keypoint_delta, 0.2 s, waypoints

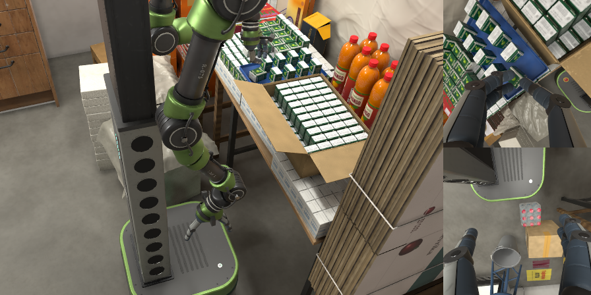R 20 1276 817, 0 100 0, 95 0 33, 126, tips 0 -75 146, 12 74 147, -12 74 147. L 193 940 1367, 38 90 23, -38 37 -85, 8, tips 0 13 145, 12 -12 147, -12 -13 146. Base. Camera 1976, 4 72 69, 100 -5 0

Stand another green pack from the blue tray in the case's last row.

R500500500i500500500m500500500 L500500501503497506497503492t500495500i500505500m500504500 B500500500
